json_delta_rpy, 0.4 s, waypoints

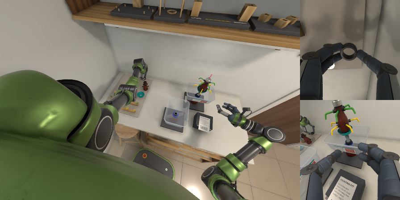R 602 -222 237, 72 61 -34, 61 -79 -12, 32, tips 0 -25 145, 12 24 147, -12 24 147. L 750 458 52, 0 0 -100, 100 7 1, 26, tips 0 21 144, 12 -22 147, -12 -23 146. Base. Camera 97 34 800, 48 26 -84, 48 -88 0

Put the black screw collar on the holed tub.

{"right": {"position": {"x": 0.0, "y": -0.4, "z": -0.1}, "thumb": {"thumb_x": 0.0, "thumb_y": 0.2, "thumb_z": -0.4}, "index": {"index_x": 0.0, "index_y": 0.4, "index_z": 0.1}, "middle": {"middle_x": 0.0, "middle_y": 0.4, "middle_z": 0.1}}, "left": {"position": {"x": -28.3, "y": -130.4, "z": 38.0}, "rotation": {"roll": 4.2, "pitch": -5.9, "yaw": -14.3}, "grip": 0.09, "thumb": {"thumb_x": 0.0, "thumb_y": -17.6, "thumb_z": -6.6}, "index": {"index_x": 0.0, "index_y": 15.2, "index_z": -4.5}, "middle": {"middle_x": 0.0, "middle_y": 14.3, "middle_z": -4.4}}, "base": {"forward": 0.2, "left": 0.0, "turn_left": 0.0}}
